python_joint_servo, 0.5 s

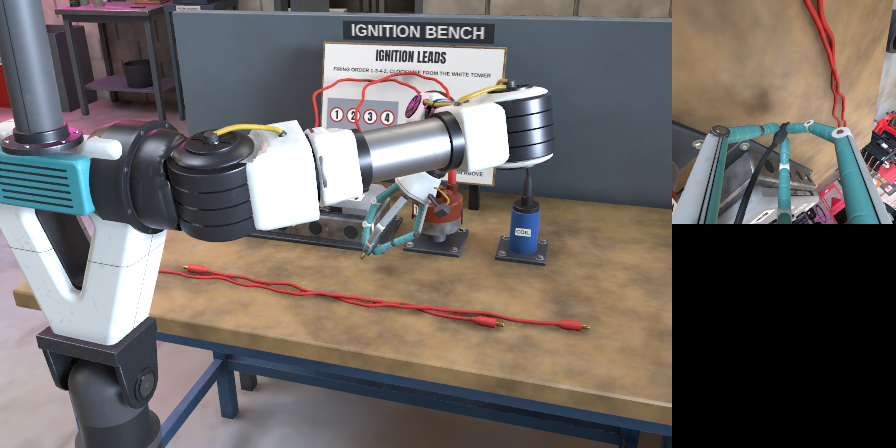R joints 99 55 -110 93 128 -65 -88, 558 -210 47, -14 55 -83, -36 75 56, 12, tips 0 -14 197, 9 5 197, -11 7 197. Torso joints 365. Base. Camera -615 -610 699, 84 34 -43, 36 -93 -4
arm.servo_j([1.724, 0.957, -1.914, 1.630, 2.229, -1.138, -1.539])
arm.gripper.move(0.012)
arm.move_thumb(0.000, -0.014, 0.197)
arm.move_index(0.009, 0.005, 0.197)
arm.move_middle(-0.011, 0.007, 0.197)
torso.move(0.365)
base.move(0.000, 0.000, 0.000)

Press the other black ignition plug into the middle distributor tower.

arm.servo_j([2.006, 1.011, -1.925, 1.841, 2.049, -1.227, -1.295])
arm.gripper.move(0.000)
arm.move_thumb(0.000, -0.003, 0.194)
arm.move_index(-0.003, -0.002, 0.192)
arm.move_middle(0.002, -0.004, 0.191)
torso.move(0.366)
